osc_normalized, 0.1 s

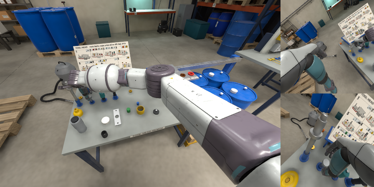R 863 224 86, -1 0 -100, 100 3 -1, 49, tips 22 23 154, 34 92 155, 9 93 155. L 636 544 433, 1 0 -100, -100 -1 -1, 119, tips 21 14 152, 30 -130 154, 6 -130 154. Base. Head -14 44. Camera 219 -20 646, 70 -18 -69, -24 -97 0

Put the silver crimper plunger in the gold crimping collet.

[-0.004, -0.004, -0.008, 0.000, 0.000, 0.000, 0.31, 0.000, 0.010, 0.000, 0.000, -0.013, 0.000, 0.000, -0.009, 0.000, 0.000, 0.000, 0.000, 0.000, 0.000, 0.000, -1.00, 0.000, 0.000, 0.000, 0.000, 0.000, 0.000, 0.000, 0.000, 0.000, 0.000, 0.000, 0.000, 0.000, 0.000]
